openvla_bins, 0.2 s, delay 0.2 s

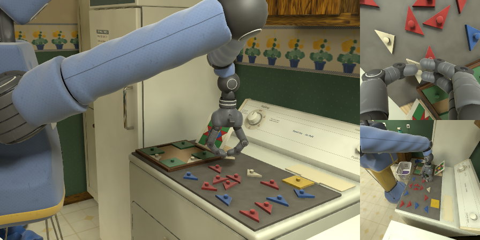R 164 127 1340, -1 97 25, -100 0 -2, 4, tips 0 -16 158, 15 9 159, -15 13 161. Base. Camera 523, 1 -97 -25

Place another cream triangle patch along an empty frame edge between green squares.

111 119 161 130 123 126 0 128 128 128 128 128 128 128 128 128 128 128 128
